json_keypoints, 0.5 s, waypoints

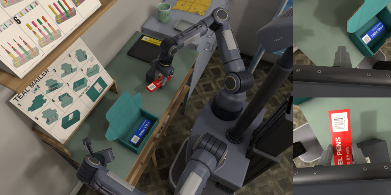R 441 -82 965, 9 24 -97, 94 -35 0, 43. L 464 406 990, 26 -53 -81, -74 -65 19, 0. Base. Camera 100 599 1928, 30 -47 -83, -87 -49 -4
{"right": {"points": [429.9, -110.4, 1081.4, 411.4, -70.7, 965.3, 470.4, -92.8, 965.5]}, "left": {"points": [432.1, 469.2, 1086.9, 456.3, 399.2, 991.9, 471.0, 412.2, 988.2]}, "base": [0.0, 0.0, 0.000]}

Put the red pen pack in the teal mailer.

{"right": {"points": [386.0, -10.1, 1079.5, 360.2, 22.6, 963.6, 415.1, 18.9, 963.4]}, "left": {"points": [432.1, 468.9, 1087.1, 456.1, 398.8, 992.2, 471.1, 412.0, 988.4]}, "base": [0.0, -0.2, 0.000]}
